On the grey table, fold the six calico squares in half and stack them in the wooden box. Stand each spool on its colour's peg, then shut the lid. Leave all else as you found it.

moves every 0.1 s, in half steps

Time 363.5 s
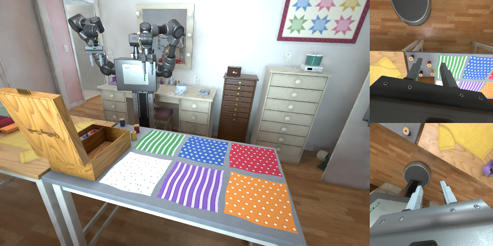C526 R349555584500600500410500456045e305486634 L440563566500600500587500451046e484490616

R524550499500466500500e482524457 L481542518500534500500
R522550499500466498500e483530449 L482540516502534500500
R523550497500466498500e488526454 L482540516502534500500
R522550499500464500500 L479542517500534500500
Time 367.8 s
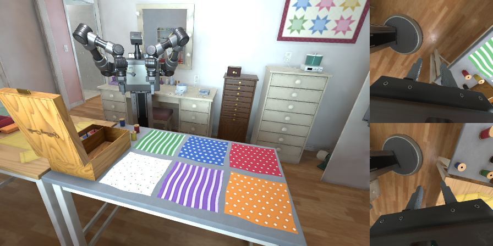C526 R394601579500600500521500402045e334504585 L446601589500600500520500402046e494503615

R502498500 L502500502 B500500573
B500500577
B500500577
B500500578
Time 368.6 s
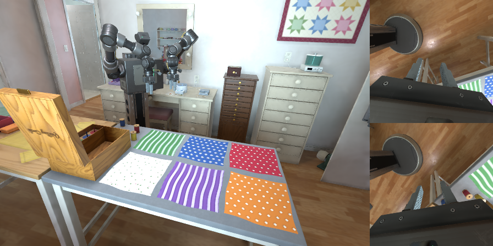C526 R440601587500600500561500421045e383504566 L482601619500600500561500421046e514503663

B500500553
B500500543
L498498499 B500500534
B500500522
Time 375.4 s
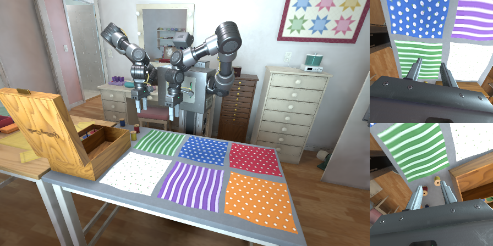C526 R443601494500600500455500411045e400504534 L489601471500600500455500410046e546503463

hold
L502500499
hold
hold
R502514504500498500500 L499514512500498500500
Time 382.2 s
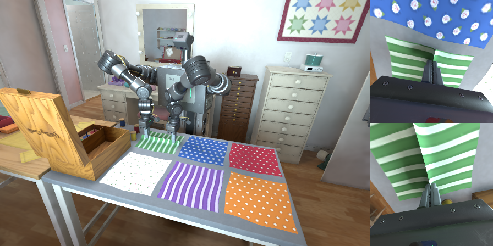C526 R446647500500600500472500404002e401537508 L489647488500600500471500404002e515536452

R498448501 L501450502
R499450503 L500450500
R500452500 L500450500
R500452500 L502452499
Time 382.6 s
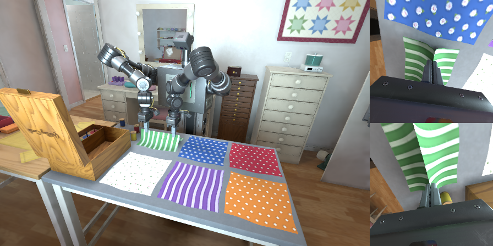C526 R446637500500600500472500404002e400529512 L489637488500600500472500404002e520527454

R500450500e500454527 L503452501e523454515
R500450500e501456529 L500452500
R500450500e501458529 L500450500
R498452501e499462530 L500450500
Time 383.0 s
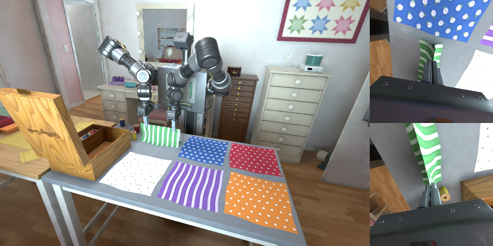C526 R446627500500600500472500404002e400520518 L489627488500600500471500404002e525518457

R500452500 L500450500
R500452500 L500452500
R500450500 L502452499
R500450500 L500452500
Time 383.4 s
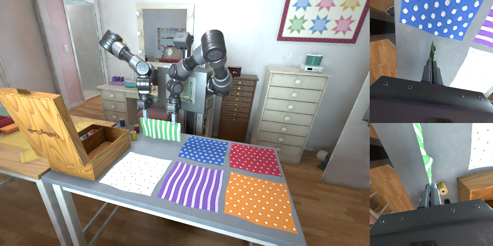C526 R446617500500600500472500404002e400513524 L489617488500600500471500404002e531511460

R498450501 L500450500
R498454501 L500452500
R500462500 L502462499501500497500
R500470500 L502472499
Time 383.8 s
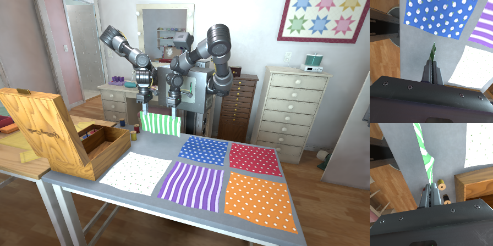C526 R446608500500600500472500404002e400508530 L489608488500600500471500404002e536506463

L500484500
R497494499 L500494500500500500500e504492507
hold
hold
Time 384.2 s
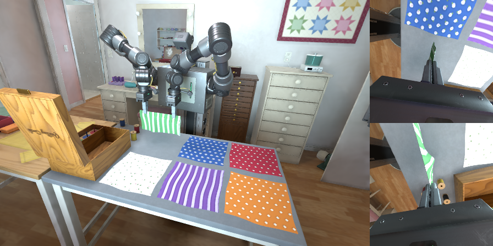C526 R446607500500600500472500404002e399507531 L489607488500600500471500404002e538504464

hold
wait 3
R500498500500502500500 L501498497
R500490496500508500500e504490507 L498488483499506498500
R501478488499514498500e505486513 L494478467499514498500
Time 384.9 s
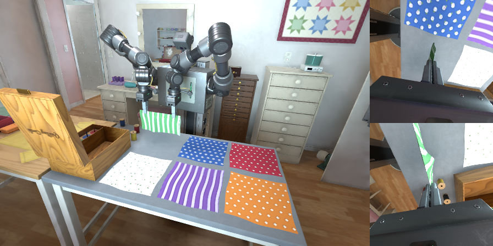C526 R446606500500600500470500405002e400506531 L488606486501600500470500405002e538504464

R502464481499524498500 L488464445498524496500
R503456474498532496500 L484454429497532495500
R505454470498536496500 L480454420496534496500
R506458468498534496500 L478458421496536496500e498482519
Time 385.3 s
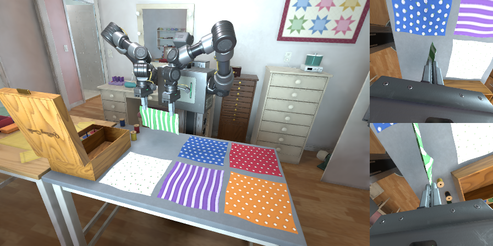C526 R447598495502600499452500412002e400503535 L486598474503600499452500412002e541502465

R508462467498536496500 L476464422496536496500e487484522
R510468466498536496500 L476468422496536496500e480488522
R511476468496536497500 L476474425494536496500
R511480465496536497500 L474480426494536496500
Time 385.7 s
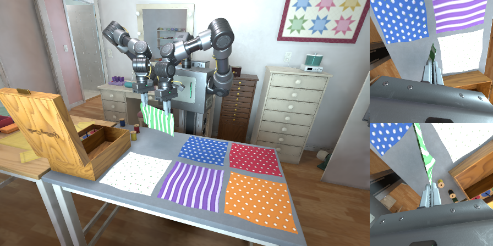C526 R449592488504600496432500427002e403502535 L481591458505600495432500427002e538499469

R513484464496534497500 L473484429494536496500
R514488461496534497500 L470488428494536496500
R514490461496536497500 L468490429494536496500e462514504
R515490459496536497500 L467490431495536498500e464524491
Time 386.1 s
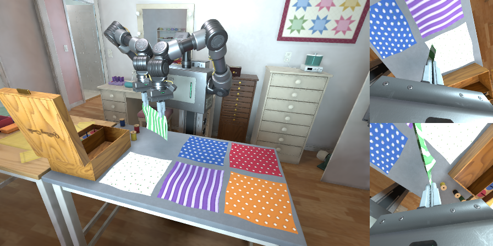C526 R451589481505600493416500446002e406502531 L475589444506599491416500445002e531501471

R517492458495536498500 L468490433495536498500e467530483
R518492455495536498500 L469494435495536498500e465532484
R518494455495536498500 L468496438492536497500e461530490
R518496455495534498500 L468496440493536499500e462530492
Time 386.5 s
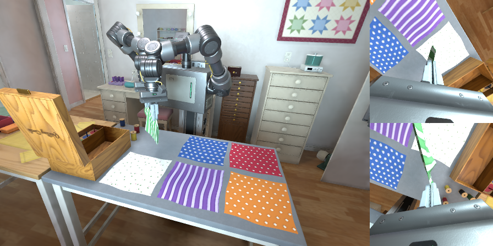C526 R455587472504599489405500469002e411503527 L469587431505599486405500468002e523507468

R515498463496528500500 L473498451495530498500e469524496
R512498471497522499500 L479498463496522500500e478520496
R508498485 L490500480e489510496
L496498493498504501500e496504497
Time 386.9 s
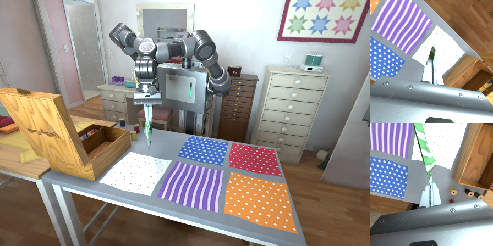C526 R457587466502599487401500483002e415505523 L465587423503599483401500483002e519511467

hold
hold
hold
hold
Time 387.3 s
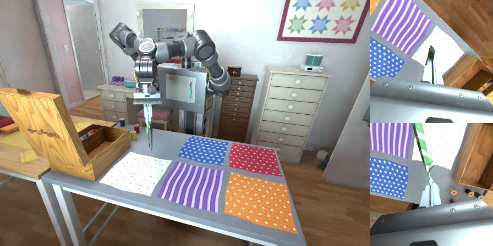C526 R457587466502599487401500483002e415504523 L465587423503598483401500483002e519511467

R500500500
hold
B500500494
B500500480
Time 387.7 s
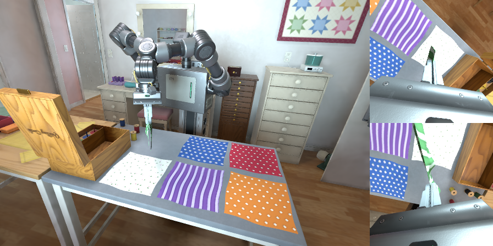C526 R457587466502599487401500484002e415505524 L464587423502599483401499484002e518511467

L496500502 B500500463
R495500503 L493500504499502498500 B500500449
R493500504499502498500 B500500441
B500500439
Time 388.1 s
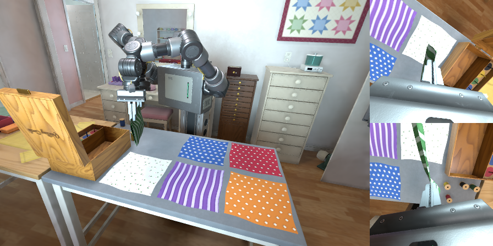C526 R442587475501599486400500498002e409505538 L443587431500598483400500499002e503511467

B500500444
B500500456
B500500472
L503500497 B502500490
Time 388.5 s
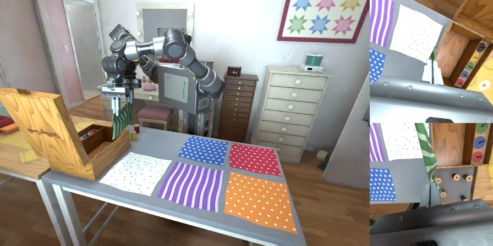C526 R429587486499599486401501512002e405505552 L424587442498598482401500512002e488511469

R503500497501500501500 L504500496 B512500500
B527500502
B541500501
R490506493 B549500500
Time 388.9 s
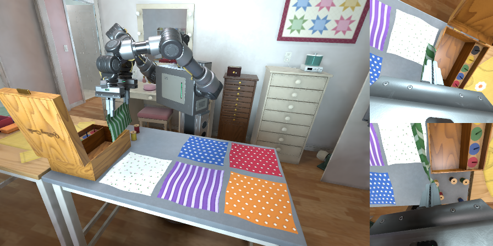C526 R424586478498599486401499512002e398505544 L419586435497598482401499512002e482511461

B550500500
B545500500
B533500500
B516500500
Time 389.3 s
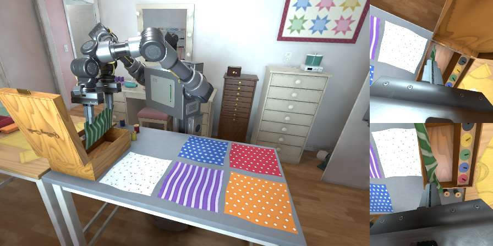C526 R409588463499599487401500512002e386505530 L404588419498599483401500512002e469511447

B505500493
B500500477
B499500460
L493502501 B499500452
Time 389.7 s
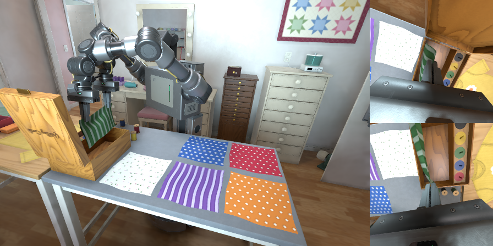C526 R404587468497599487402500519002e384504536 L396586425496598483402499519002e461511448

R493502502 B500500458
B500500473
hold
R508498496 L509498495
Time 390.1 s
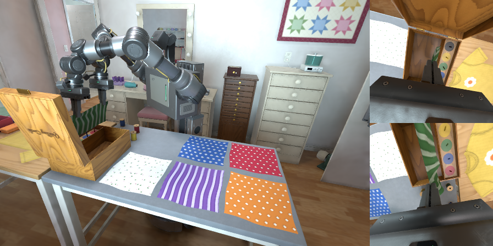C526 R396587477497599487404500527002e383505546 L384587434496598483404500527002e452511451

hold
hold
hold
hold
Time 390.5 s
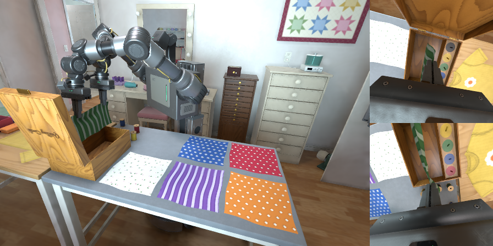C526 R397587476496599487404500527002e383505545 L386587434495598483404500527002e453511451

hold
hold
hold
hold
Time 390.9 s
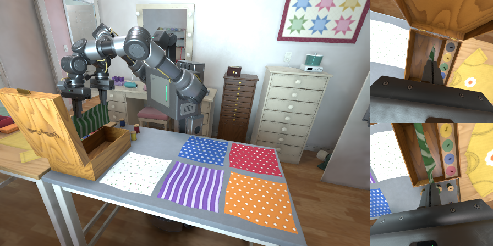C526 R397587476496599487404500527002e383505545 L386587433495598483404500527002e453511451

hold
hold
hold
hold
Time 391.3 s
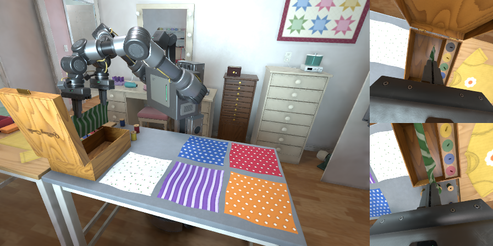C526 R397587476496599487404500527002e383505545 L386587434495598483404500527002e453511451

hold
hold
hold
hold
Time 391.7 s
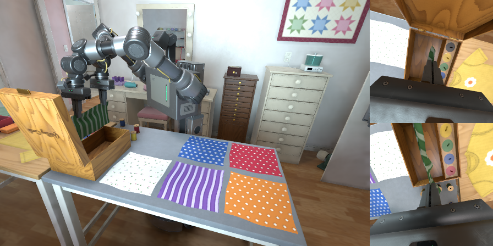C526 R397587476496599487404500527002e383505545 L386587434495598483404500527002e453511451

hold
hold
hold
hold
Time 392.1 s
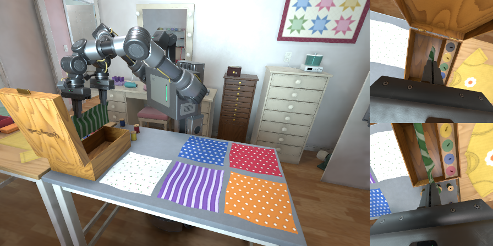C526 R397587476496599487404500527002e383505545 L386587434495598483404500527002e453511451

hold
hold
hold
hold
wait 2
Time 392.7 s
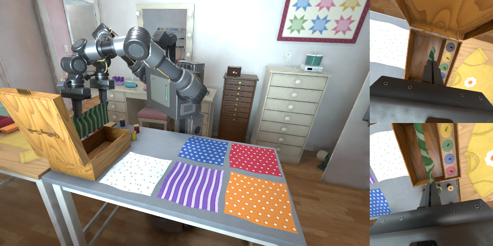C526 R397587476496599487404500527002e383505545 L386587434495598483404500527002e453511451

Le496510492
Le494520482
Le492526478
Le489524481
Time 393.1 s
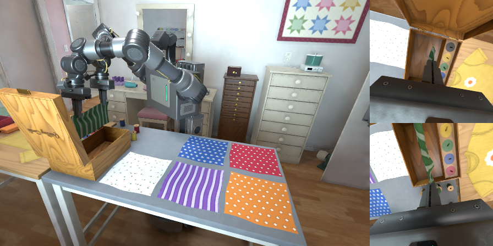C526 R397587476496599487404500527002e383505545 L386587434495598483404500527002e452514448

R497504498503500500500 L497504498
R491508495504500498500 L491508495
R486516492507500498500 L485516493e487508510
R483520489510502497500 L480522489e486510512
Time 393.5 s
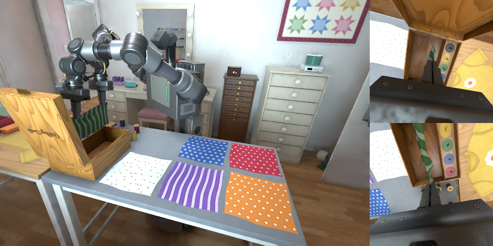C526 R396589475497599490404500527002e383506543 L384588433495598483404500527002e450517448

R482524488512502497500 L479524488500502500500
R482526488510502497500 L480524489
R485528490508500499500 L482526491
R487528494506500499500 L484530495
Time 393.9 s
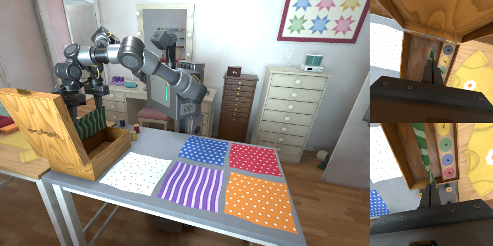C526 R392594472499600497404500528002e384510537 L380593430495599483404500528002e446521449

R488530498 L487532500
R492532501 L492532501
R493532502 L493532502
R493532502 L493534502
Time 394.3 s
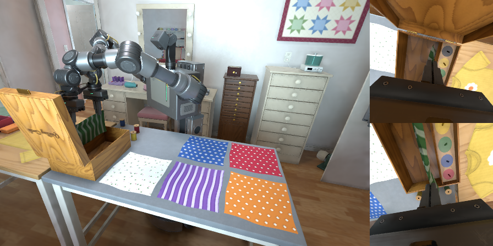C526 R390600472499600498404500528002e382513535 L378600430495598483404500528002e444525448

R493534502 L493532502
R494534501 L494534501
R496534502 L496534502
R496532502e492514494 L496532502
